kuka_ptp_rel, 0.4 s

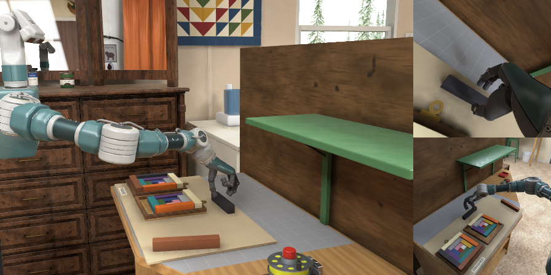R joints 77 41 -87 79 55 -54 47, 691 -179 60, 0 0 -100, 100 3 0, 37, tips 15 21 125, 24 73 125, 6 73 125, -10 40 66, -22 39 59. Torso joints 659. Base. Camera 198 -1480 517, 31 93 -19, 95 -32 -1

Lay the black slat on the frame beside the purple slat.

PTP_REL {A1 -1.46, A2 -0.32, A3 -0.14, A4 -0.64, A5 -1.23, A6 1.28, A7 0.58}
GRIP(26.7)
SET_thumb({thumb_x -0.2, thumb_y 6.3, thumb_z 0.0})
SET_index({index_x 0.0, index_y -5.3, index_z 0.0})
SET_middle({middle_x 0.0, middle_y -5.1, middle_z 0.0})
